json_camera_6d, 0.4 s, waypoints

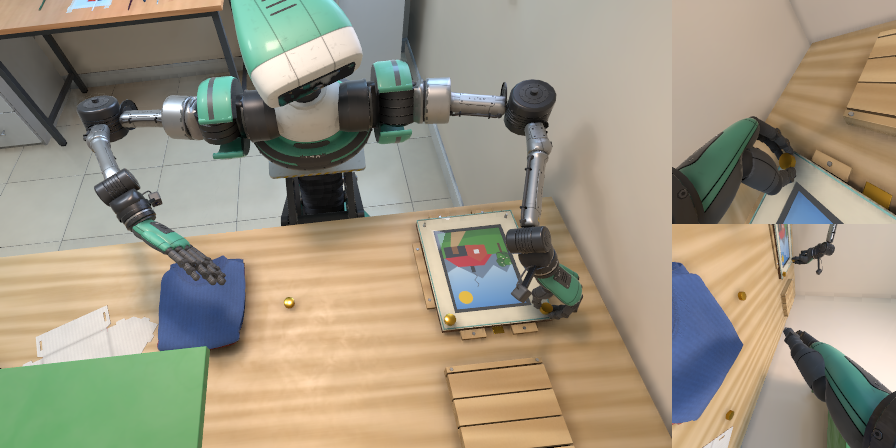R -328 125 830, -3 99 10, 99 4 -12, 30, tips 55 104 74, 27 144 97, 5 153 102, -18 145 97, -40 123 85. L 467 186 910, 7 55 83, -89 -35 31, 16, tips 15 -29 124, 24 -59 125, 5 -60 125, -10 -43 56, -22 -42 51. Base. Camera 922, -6 -56 -82
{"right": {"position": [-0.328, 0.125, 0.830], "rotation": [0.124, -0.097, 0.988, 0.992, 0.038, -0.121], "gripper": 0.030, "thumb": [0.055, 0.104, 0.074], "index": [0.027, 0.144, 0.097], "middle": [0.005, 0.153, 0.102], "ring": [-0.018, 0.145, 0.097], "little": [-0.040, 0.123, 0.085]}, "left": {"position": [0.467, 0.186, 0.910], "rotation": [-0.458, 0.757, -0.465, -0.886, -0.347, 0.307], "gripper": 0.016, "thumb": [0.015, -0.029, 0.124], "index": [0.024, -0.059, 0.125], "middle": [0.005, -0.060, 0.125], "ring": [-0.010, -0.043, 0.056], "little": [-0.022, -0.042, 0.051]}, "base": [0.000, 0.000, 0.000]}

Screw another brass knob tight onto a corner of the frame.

{"right": {"position": [-0.328, 0.125, 0.829], "rotation": [0.123, -0.097, 0.988, 0.992, 0.039, -0.120], "gripper": 0.030, "thumb": [0.055, 0.104, 0.074], "index": [0.027, 0.144, 0.097], "middle": [0.005, 0.153, 0.102], "ring": [-0.017, 0.144, 0.098], "little": [-0.040, 0.123, 0.085]}, "left": {"position": [0.466, 0.188, 0.916], "rotation": [-0.966, 0.247, -0.082, -0.250, -0.796, 0.551], "gripper": 0.001, "thumb": [0.017, -0.049, 0.118], "index": [0.021, -0.047, 0.121], "middle": [0.005, -0.052, 0.121], "ring": [-0.010, -0.043, 0.056], "little": [-0.021, -0.041, 0.052]}, "base": [0.000, 0.000, 0.000]}
